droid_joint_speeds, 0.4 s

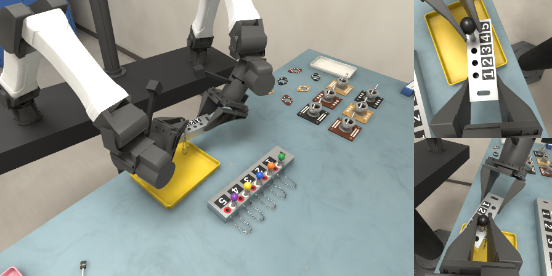R joints 17 41 90 51 25 88, 401 -11 137, -29 86 -43, 95 31 -1, 16. L joints 19 26 101 46 61 104, 400 55 99, -6 -50 -87, -99 11 1, 40. Camera 835 -305 565, -56 48 -68, 62 78 4

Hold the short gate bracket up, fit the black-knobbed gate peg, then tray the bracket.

[0.00, -0.11, -0.08, 0.20, 0.00, 0.00, 0.92, 0.00, 0.00, 0.00, 0.01, 0.00, 0.00, 0.60]
